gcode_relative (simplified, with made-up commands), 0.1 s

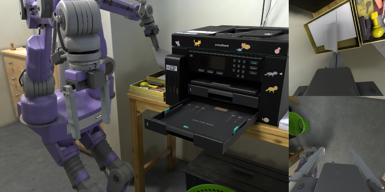R 505 -379 979, 0 0 -100, 0 -100 0, 80. L -3 582 958, 8 35 -93, -22 -91 -35, 2. Camera 952 -736 1251, -59 73 -34, 78 62 -4

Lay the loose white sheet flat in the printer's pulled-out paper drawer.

T2 G91 G1 X-0.3 Y-3.7 Z20.1 A-2.1 B0.3 C0.0 S0.3
